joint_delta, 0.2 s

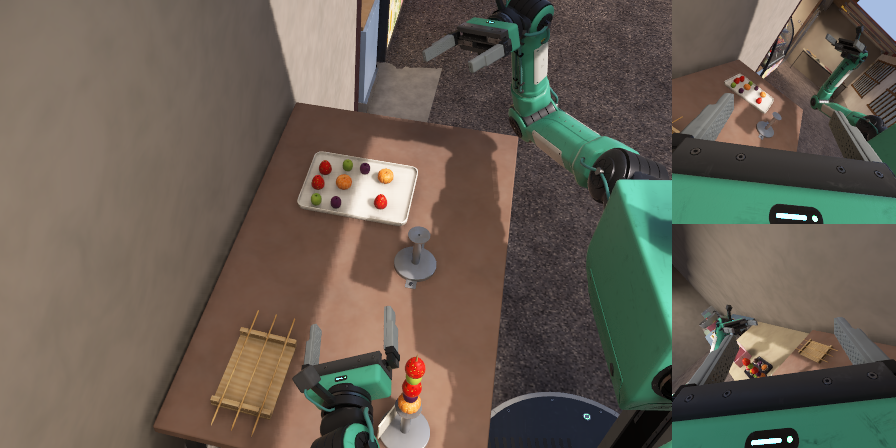R joints 24 63 41 128 -74 70 25, 413 -375 491, 77 64 -7, 58 -74 -34, 110. L joints 61 40 -35 98 -48 63 -21, 590 114 362, -5 -100 -7, -90 1 44, 110. Torso joints 600. Base. Camera 606 680 1228, 1 -66 -75, -100 -2 0

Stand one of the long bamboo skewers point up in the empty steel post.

R499499499498500500497500 L501498499498499500500500 B498502500
